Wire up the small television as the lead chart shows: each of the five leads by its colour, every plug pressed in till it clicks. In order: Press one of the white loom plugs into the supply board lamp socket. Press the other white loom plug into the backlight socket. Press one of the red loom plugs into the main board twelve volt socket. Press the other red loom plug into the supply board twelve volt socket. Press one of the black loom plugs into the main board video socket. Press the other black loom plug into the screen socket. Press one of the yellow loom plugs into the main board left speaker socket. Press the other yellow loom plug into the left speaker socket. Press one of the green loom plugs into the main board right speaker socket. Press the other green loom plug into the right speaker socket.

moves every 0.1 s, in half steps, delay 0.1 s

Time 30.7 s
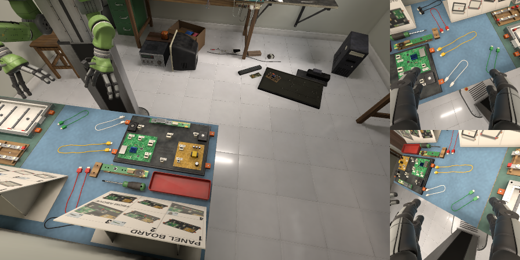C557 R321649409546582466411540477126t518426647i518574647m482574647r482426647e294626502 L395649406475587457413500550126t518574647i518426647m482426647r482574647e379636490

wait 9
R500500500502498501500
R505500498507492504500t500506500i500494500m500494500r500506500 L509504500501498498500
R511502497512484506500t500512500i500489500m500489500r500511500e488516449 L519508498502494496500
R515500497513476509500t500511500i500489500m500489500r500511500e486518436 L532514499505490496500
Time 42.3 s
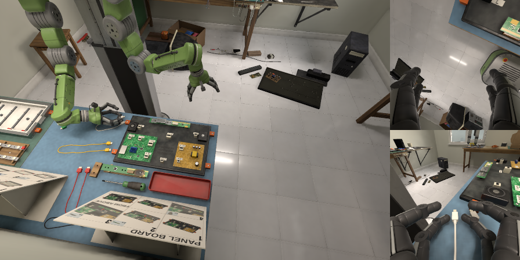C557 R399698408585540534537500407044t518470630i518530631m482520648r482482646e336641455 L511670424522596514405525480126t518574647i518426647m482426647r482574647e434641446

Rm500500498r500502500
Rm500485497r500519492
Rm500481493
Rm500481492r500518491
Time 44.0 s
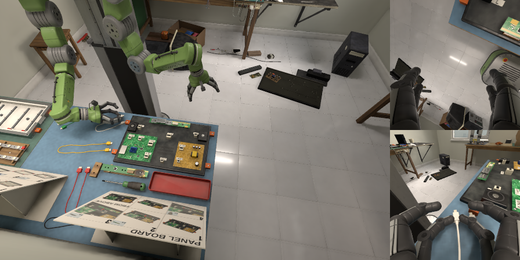C557 R399694408582545536541500409044t518470630i518530631m482514646r482491643e336640456 L511670424522596514405525480126t518574647i518426647m482426647r482574647e434641446

R506432487488482521500
R508424479485480523500
R509418476485480523500
R510418472483482522500
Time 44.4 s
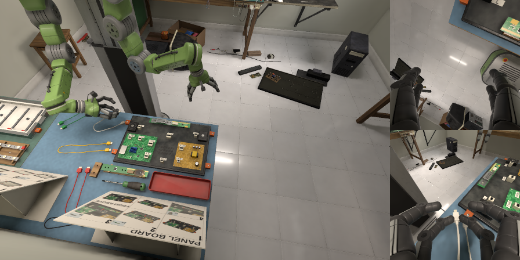C557 R400682405571558540550498414044t518470630i518530631m482514646r482491643e337637454 L511670424522596514405525480126t518574647i518426647m482426647r482574647e434641446

R508420471484482520500e522474454
R507430475487484517500e521476458
R506444481488486513500
R504460487491490508500
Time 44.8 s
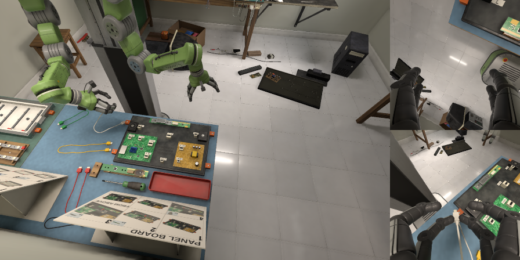C557 R402667399556573540561497421044t518470630i518530631m482514646r482491643e341632446 L511670424522596514405525480126t518574647i518426647m482426647r482574647e434641446

R502476494494494505500
R501488498
hold
hold
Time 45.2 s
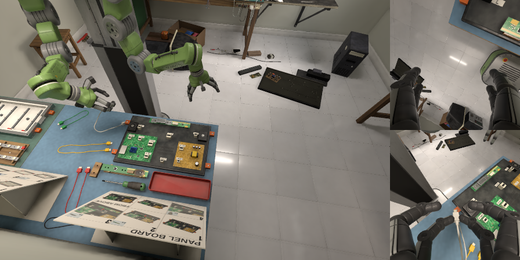C557 R402661397550577539565496424044t518470630i518530631m482514646r482491643e343629442 L511670424522596514405525480126t518574647i518426647m482426647r482574647e434641446

hold
hold
B500502500
B500508500
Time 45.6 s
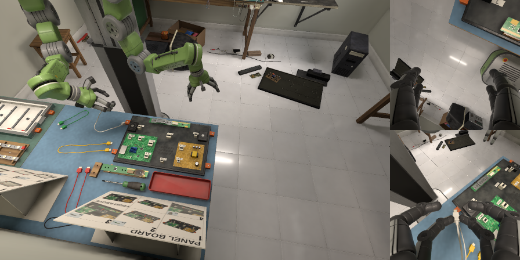C557 R402661397550577539565496424044t518470630i518530631m482514646r482491643e343628442 L511670424522596514405525480126t518574647i518426647m482426647r482574647e434641446

B500517500
B500526500
B500533500
B500540500
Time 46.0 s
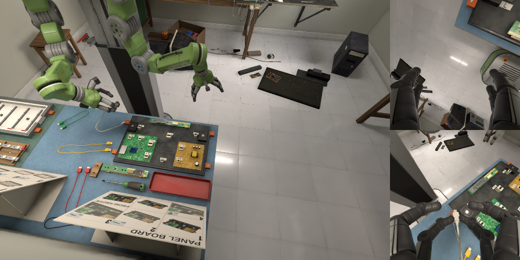C557 R409661396551577539565496424044t518470630i518530631m482514646r482491643e349629441 L518669422523596514405526480126t518574647i518426647m482426647r482574647e441641445

B501547500
B501552501
B500556501
B500559500
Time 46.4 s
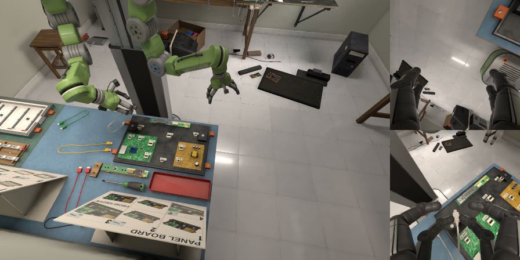C557 R430661392551577539565496424044t518470630i518530631m482514646r482491643e368629438 L539670419523596514405525479126t518574647i518426647m482426647r482574647e459641442

B501561500
B501562500
B500561500
B500559500
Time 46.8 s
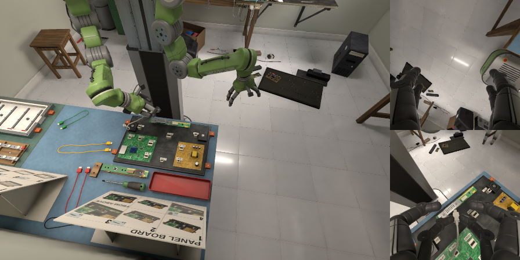C557 R456661388550577539565496424044t518470630i518530631m482514646r482491643e393628434 L565670415522596514405525479126t518574647i518426647m482426647r482574647e485641438

B500556501
R494498505500500500500 B501553501
R495498503 B501548500
B500541500
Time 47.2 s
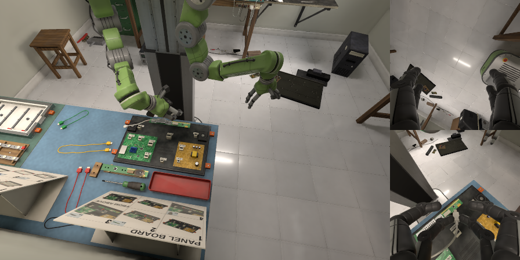C557 R479661385550577540565496424044t518470630i518530631m482514646r482491643e417628431 L589670412522596514405525479126t518574647i518426647m482426647r482574647e509641435

B500534500
B500527500
B500519500
B500510500
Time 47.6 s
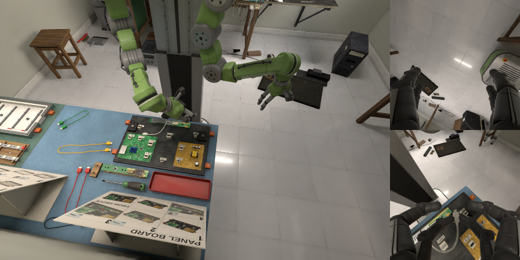C557 R492661383550577540565497424044t518470630i518530631m482514646r482491643e432628428 L601670410522596514405525479126t518574647i518426647m482426647r482574647e523641432

hold
hold
hold
hold
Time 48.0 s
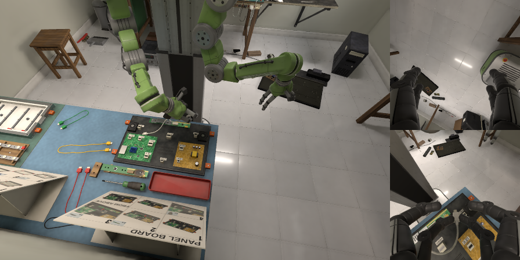C557 R494661382550577540565496424044t518470630i518530631m482514646r482491643e434628428 L603670409522596514405525479126t518574647i518426647m482426647r482574647e526641432

hold
R502500494497498503500
R498502487494494507500
R493504473489490509500
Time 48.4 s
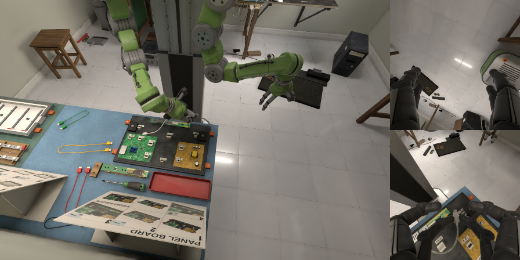C557 R494661381549578539566497425044t518470630i518530631m482514646r482491643e435628427 L603670409522596514405525479126t518574647i518426647m482426647r482574647e526641432

R489506459483486514500e517484470
R487508446476482518500e521478464
R486510435471478521500e523478463
R484514428467476521500e525484464
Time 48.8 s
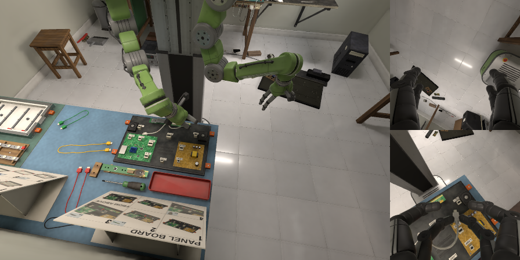C557 R492663371535587533575495434044t518470630i518530631m482514646r482491643e438625421 L603670409522596514405525479126t518574647i518426647m482426647r482574647e526640432

R482514426464476523500e524490469
R482516428463476520500
R480520434461476518500
R479528444459476517500
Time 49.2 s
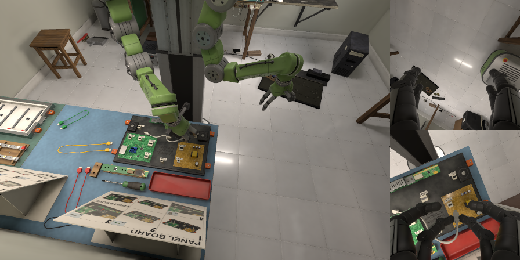C557 R488667355517597515586493450044t518470630i518530631m482514646r482491643e443623414 L603670409522596514405525479126t518574647i518426647m482426647r482574647e526641432

R479536456458478515500
R483546472459478513500
R486550485459476511500
R487552496458476508500
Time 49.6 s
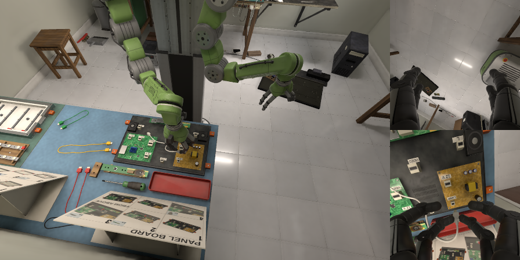C557 R484676346506599490594491467044t518470630i518530631m482514646r482491643e444630417 L603670409522596514405525479126t518574647i518426647m482426647r482574647e526641432

R488552505459478505500
R491544508466482502500
R494534507470484502500
R497522503479490502500
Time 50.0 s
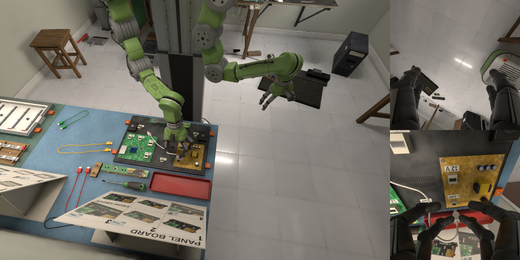C557 R482686345505594466598489484044t518470630i518530631m482514646r482491643e438638429 L603670410522596514405525479126t518574647i518426647m482426647r482574647e526641432

R499514504485494500500
hold
R497502503
hold
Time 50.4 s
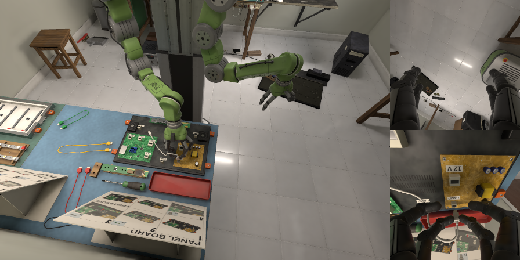C557 R482688345507591458599488489044t518470630i518530631m482514646r482491643e435640435 L603670409522596514405525479126t518574647i518426647m482426647r482574647e526641432

hold
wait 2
R499502502500498500500
R499506502502498501500
R498510501504500501500
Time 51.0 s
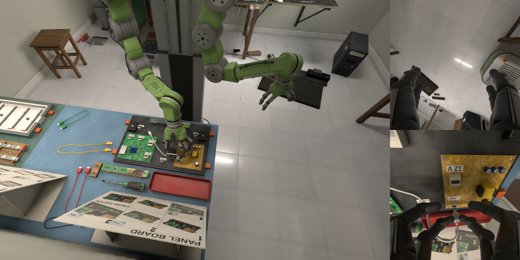C557 R482688345507591458599488490044t518470630i518530631m482514646r482491643e435640435 L603670409522596514405525479126t518574647i518426647m482426647r482574647e526641432

R498512501504500501500
R498514501
R498514501
R497512503
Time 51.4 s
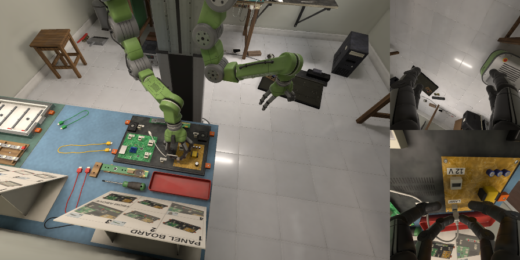C557 R482691345506592460599489490044t518470630i518530631m482514646r482491643e436640434 L603670409522596514405525479126t518574647i518426647m482426647r482574647e526641432

R497510503
hold
hold
R494514498
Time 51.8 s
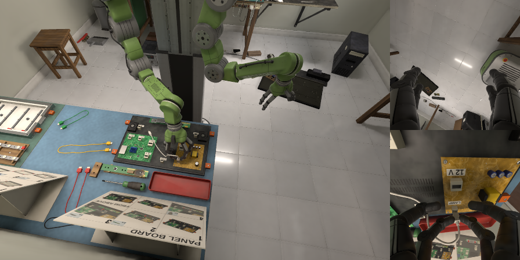C557 R482692345507591460599489490044t518470630i518530631m482515646r482492642e435640434 L603670410522596514405525479126t518574647i518426647m482426647r482574647e526641432

R492520498
R493520502
R494520507
R496518507
